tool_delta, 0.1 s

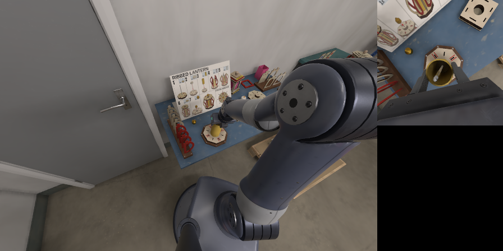R 167 584 405, -2 94 34, 100 0 5, 57. Base. Camera 716, 0 83 56, 100 0 0

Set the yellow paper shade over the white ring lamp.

R501500500500500500513
